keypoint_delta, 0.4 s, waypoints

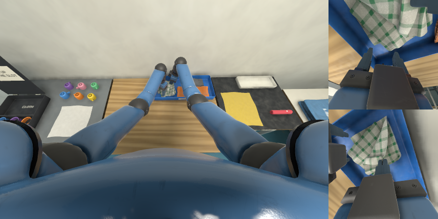R 58 707 612, -21 97 13, 27 -7 96, 2. L -33 733 529, -5 99 -10, 82 -2 -58, 59. Base. Head 0 63. Camera 1562, 0 89 45, 100 0 0

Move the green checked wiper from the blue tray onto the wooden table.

R500500500501499504499500495 L475485510498500549550502476 B500500500 E499499
